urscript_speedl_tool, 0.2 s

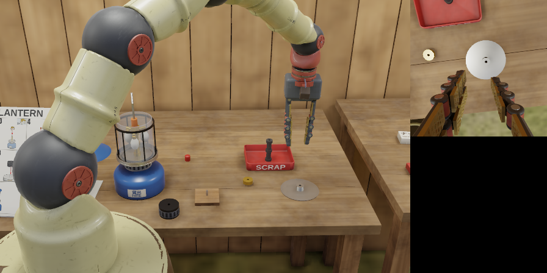R 248 646 1177, 0 100 0, 100 0 -7, 37. Base. Camera 825, -1 48 88, 100 1 0

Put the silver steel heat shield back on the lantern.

speedl(in_tool([0.000, 0.064, 0.235, 0.00, 0.00, 0.00]), a=5)
rq_move(184)
set_base([0.000, 0.000, 0.00])
